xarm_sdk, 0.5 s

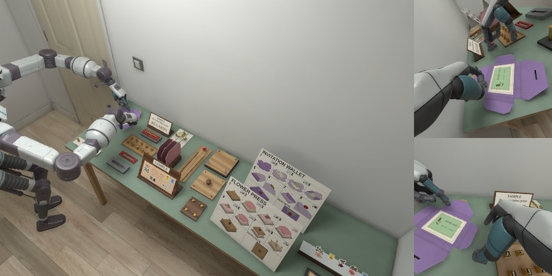R 791 -141 62, -14 32 -94, 99 10 -12, 54, tips 21 7 153, 21 109 155, 8 54 93. L 811 103 57, 0 -1 -100, -60 80 -1, 0, tips 45 -96 117, 40 -136 150, 8 -50 80. Base. Camera 576 -1625 1466, 34 59 -73, 89 -46 4
right.set_servo_cartesian([791.3, -140.6, 62.2, -173.0, -19.3, 93.3])
right.set_gripper_position(388)
right.move_thumb(21.2, 6.8, 153.0)
right.move_index(20.8, 108.9, 154.5)
right.move_middle(8.4, 54.1, 92.5)
left.set_servo_cartesian([811.3, 102.7, 57.1, -179.5, -0.1, -143.0])
left.set_gripper_position(0)
left.move_thumb(44.7, -95.6, 117.4)
left.move_index(39.9, -136.2, 149.8)
left.move_middle(7.6, -49.7, 80.0)
base.move(0.0, 0.0, 0.0)

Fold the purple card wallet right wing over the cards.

right.set_servo_cartesian([790.0, -139.4, 57.4, -173.0, -19.3, 92.9])
right.set_gripper_position(247)
right.move_thumb(21.2, 21.6, 153.1)
right.move_index(21.4, 94.9, 154.5)
right.move_middle(8.4, 54.1, 92.0)
left.set_servo_cartesian([811.3, 102.8, 29.6, -179.9, 0.3, -143.5])
left.move_thumb(45.0, -96.1, 117.1)
left.move_index(39.8, -136.2, 149.8)
left.move_middle(7.6, -49.7, 79.9)
base.move(0.1, -0.3, 0.0)
